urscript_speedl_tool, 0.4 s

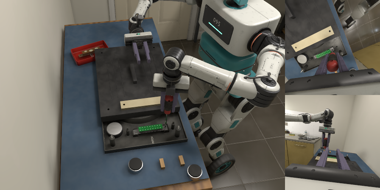R 11 794 933, 17 6 -98, -99 0 -17, 32. L 109 858 713, -1 100 0, 99 1 -11, 32. Base. Camera 1020, 1 74 67, 100 -1 0

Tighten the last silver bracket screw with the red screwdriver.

speedl(in_tool([0.000, 0.000, 0.000, 0.00, 0.00, 0.00]), a=5) # right
rq_move(191) # right
speedl(in_tool([-0.001, 0.003, 0.000, 0.00, 0.00, 2.23]), a=5) # left
rq_move(218) # left
set_base([0.000, 0.000, 0.000])
